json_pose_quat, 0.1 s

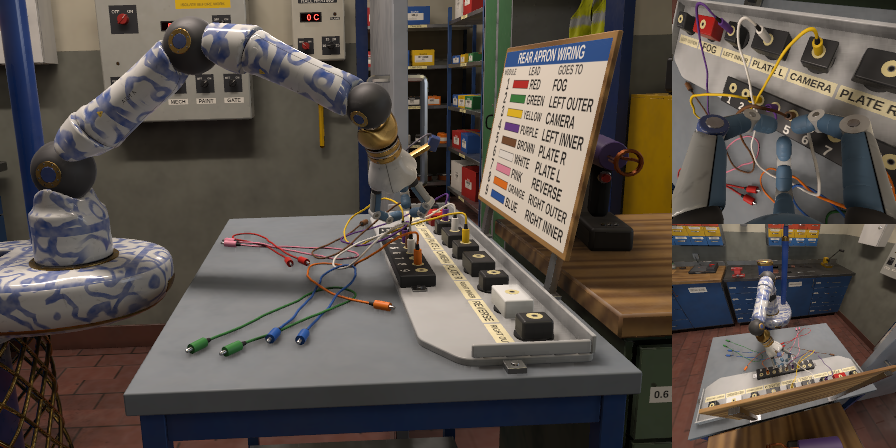R 691 -25 954, 32 48 -82, -12 -84 -54, 18, tips 0 -17 133, 15 9 133, -15 9 132. Base. Camera 520 -1176 1203, 3 97 -22, 100 -4 -3
{"arm": {"position": [0.691, -0.025, 0.954], "rotation": [0.268, -0.948, 0.102, -0.138], "gripper": 0.018, "thumb": [0.000, -0.017, 0.133], "index": [0.015, 0.009, 0.133], "middle": [-0.015, 0.009, 0.132]}, "base": [0.000, 0.000, 0.000]}

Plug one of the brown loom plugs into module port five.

{"arm": {"position": [0.696, -0.019, 0.942], "thumb": [0.000, -0.016, 0.132], "middle": [-0.015, 0.009, 0.133]}}
